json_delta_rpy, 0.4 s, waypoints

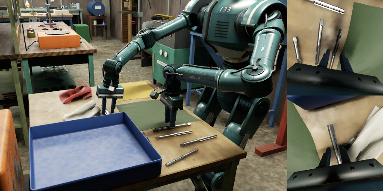R 595 -73 15, 13 -1 -99, 99 -5 13, 28. L 399 144 33, 1 0 -100, -5 -100 0, 32. Base. Camera 873 958 518, -37 -85 -37, -92 40 2

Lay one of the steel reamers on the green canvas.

{"right": {"position": {"x": 0.2, "y": 0.0, "z": 0.0}}, "left": {"position": {"x": 0.0, "y": 0.0, "z": -22.7}}, "base": {"forward": -0.2, "left": 0.1, "turn_left": 0.0}}
